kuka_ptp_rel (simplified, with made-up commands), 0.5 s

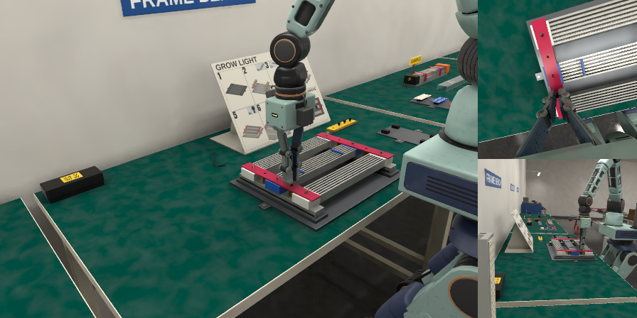R joints -46 24 -13 128 12 30 -156, 331 211 892, -2 0 -100, 1 -100 0, 8. Torso joints 372. Base. Camera -203 784 1302, 71 -56 -43, -64 -77 -5

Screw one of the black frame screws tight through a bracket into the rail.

PTP_REL {A1 0.61, A2 1.30, A3 0.61, A4 -0.12, A5 0.46, A6 -1.18, A7 -0.45}
GRIP(0.0)
